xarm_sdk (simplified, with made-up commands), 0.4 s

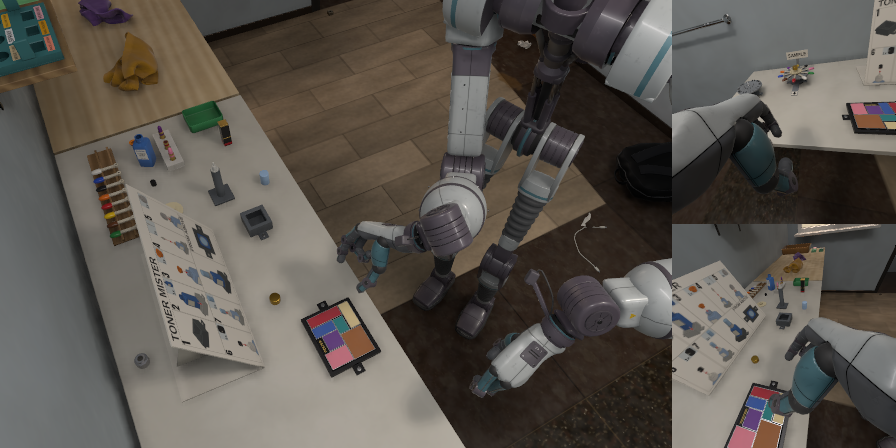R 626 -100 161, 57 -15 -81, -39 -91 -11, 46, tips 22 12 152, 21 103 153, 9 54 93. L 628 239 125, 4 -33 -94, -100 -4 -2, 26, tips 24 -26 133, 25 -90 135, 9 -54 93. Base. Camera 1131 241 1166, -47 -36 -81, -62 78 1
right.set_servo_cartesian([626.2, -99.8, 161.0, -172.3, -35.4, -27.7])
right.set_gripper_position(329)
right.move_thumb(21.6, 12.5, 152.3)
right.move_index(21.3, 103.3, 153.0)
right.move_middle(8.9, 54.4, 92.7)
left.set_servo_cartesian([627.9, 239.1, 125.3, -178.6, -19.4, -88.0])
left.set_gripper_position(187)
left.move_thumb(24.3, -25.6, 133.2)
left.move_index(24.7, -90.3, 134.7)
left.move_middle(8.8, -54.0, 93.0)
base.move(0.0, 0.0, 0.0)

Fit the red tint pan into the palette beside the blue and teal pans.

right.set_servo_cartesian([623.5, -98.6, 166.3, -172.6, -35.7, -27.7])
right.set_gripper_position(332)
right.move_thumb(21.6, 12.5, 151.3)
right.move_index(21.6, 102.7, 152.5)
right.move_middle(8.9, 54.5, 92.8)
left.set_servo_cartesian([628.4, 239.0, 125.8, -178.6, -19.4, -88.0])
left.set_gripper_position(189)
left.move_thumb(24.4, -25.7, 133.1)
left.move_index(24.6, -90.4, 134.7)
left.move_middle(8.8, -54.0, 92.6)
base.move(0.0, 0.1, 0.0)
